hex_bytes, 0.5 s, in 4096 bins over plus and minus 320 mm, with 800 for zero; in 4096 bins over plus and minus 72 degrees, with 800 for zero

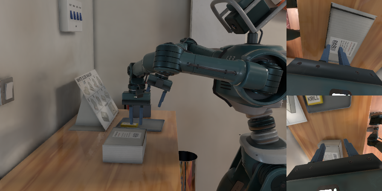R 46 305 1412, -32 95 -1, 95 31 -3, 60. L -25 348 1230, -1 100 1, -100 -1 8, 26. Base. Camera 480, 0 19 98, 100 -1 0

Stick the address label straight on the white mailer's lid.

800800800800800800744A817C36DF7FC8037FF5D9800800800
